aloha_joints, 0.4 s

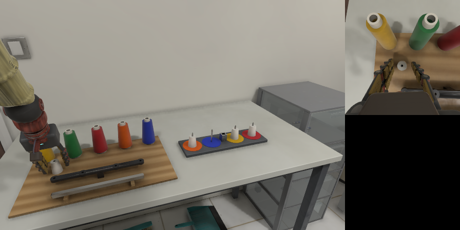R joints -4 -9 43 111 0 13 0, 533 40 46, 38 3 -93, 7 -100 0, 56. Torso joints 102. Camera -155 -194 506, 87 -25 -43, -29 -96 -2
[-0.076, -0.159, 0.747, 1.934, 0.008, 0.229, 0.000, 0.42, 0.102]

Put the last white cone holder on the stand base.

[-0.077, -0.153, 0.751, 1.930, 0.004, 0.222, 0.004, 0.18, 0.102]
